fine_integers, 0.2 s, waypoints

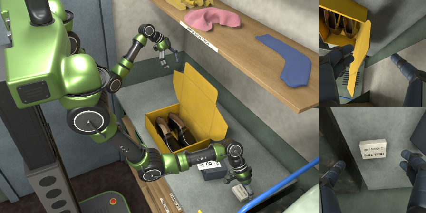R 647 -420 946, 26 -1 -97, 4 100 0, 108, tips 0 -63 145, 12 61 147, -12 62 147. L 659 294 1187, 21 -58 -79, 94 35 0, 72, tips 0 45 145, 12 -44 147, -12 -44 146. Base. Camera 17 -794 1975, 35 66 -67, 90 -45 2
64716,-41966,94601,631,28786,-127,10756,0,-6316,14516,1152,6150,14667,-1151,6150,14667,65946,29361,118739,14584,20932,-5011,7196,0,4480,14511,1151,-4427,14661,-1151,-4426,14644,0,0,0

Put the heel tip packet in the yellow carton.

64772,-41976,94318,633,28788,-135,10511,0,-6030,14513,1152,5919,14663,-1151,5920,14663,65908,29363,118759,14583,20931,-5011,7264,0,4554,14510,1151,-4453,14659,-1151,-4456,14628,18,4,1
